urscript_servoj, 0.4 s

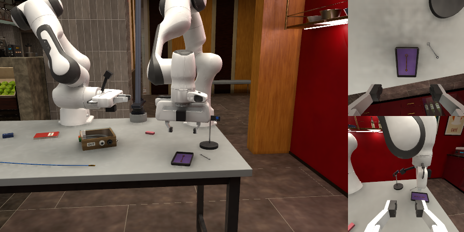R joints -23 33 52 130 102 57 20, 492 46 1070, 0 100 0, 100 0 0, 30. L joints 50 20 -38 134 24 32 -15, 566 270 966, 0 0 -100, 14 99 0, 80. Camera 1526 284 1250, -97 -5 -24, -5 100 -1
servoj([-0.3952, 0.5690, 0.9080, 2.2676, 1.7854, 0.9991, 0.3417]) # right
rq_move(158) # right
servoj([0.8749, 0.3539, -0.6660, 2.3368, 0.4219, 0.5618, -0.2659]) # left
rq_move(0) # left

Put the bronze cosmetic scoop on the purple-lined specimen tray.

halt
